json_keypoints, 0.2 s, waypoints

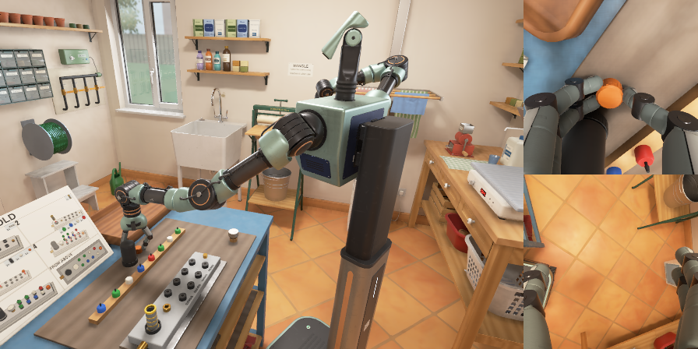R 433 -368 364, 41 -15 -90, 32 -90 29, 126, tips 0 -75 146, 12 74 147, -12 74 147. L 546 534 29, 1 0 -100, -45 -89 0, 19, tips 0 19 145, 12 -16 147, -12 -18 147. Base. Camera -431 908 745, 62 -68 -39, -73 -69 3
{"right": {"points": [384.3, -350.1, 472.2, 409.6, -302.2, 342.5, 456.8, -433.6, 385.6], "thumb": [0.0, -74.9, 145.6], "index": [11.5, 73.6, 146.7], "middle": [-11.5, 73.6, 146.7]}, "left": {"points": [545.0, 534.2, 149.4, 536.9, 516.3, 29.4, 554.5, 551.4, 29.4], "thumb": [0.0, 19.4, 145.2], "index": [11.5, -16.2, 146.5], "middle": [-11.5, -18.0, 146.5]}, "base": [0.0, 0.0, 0.000]}

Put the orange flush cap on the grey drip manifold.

{"right": {"points": [384.5, -350.0, 472.2, 409.7, -302.2, 342.5, 456.9, -433.6, 385.5]}, "left": {"points": [547.0, 526.0, 157.9, 547.8, 517.5, 37.6, 558.7, 539.6, 38.6], "thumb": [0.0, 10.4, 142.1], "index": [11.5, -10.6, 144.6], "middle": [-11.5, -10.7, 144.4]}}
